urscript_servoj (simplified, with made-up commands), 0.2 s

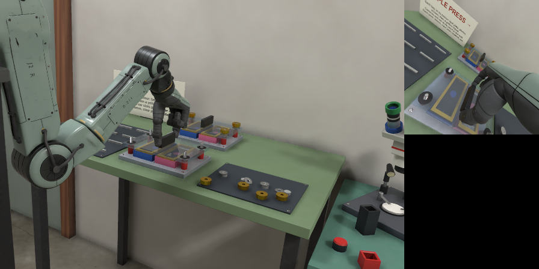R joints 25 1 130 10 -95 -12, 499 -139 70, 1 0 -100, 99 -17 1, 50, tips 20 9 148, 20 103 150, 8 54 76, -14 52 67. Torso joints 601. Camera -491 -542 431, 91 27 -31, 31 -95 8
servoj([0.4412, 0.0087, 2.2771, 0.1684, -1.6510, -0.2035])
rq_move(143)
set_thumb([0.020, 0.009, 0.148])
set_index([0.020, 0.103, 0.150])
set_middle([0.008, 0.054, 0.076])
set_ring([-0.014, 0.052, 0.067])
set_torso([0.601])

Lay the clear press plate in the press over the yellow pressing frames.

rq_move(128)
set_thumb([0.020, 0.004, 0.148])
set_index([0.020, 0.109, 0.150])
set_middle([0.008, 0.054, 0.079])
set_ring([-0.014, 0.051, 0.070])
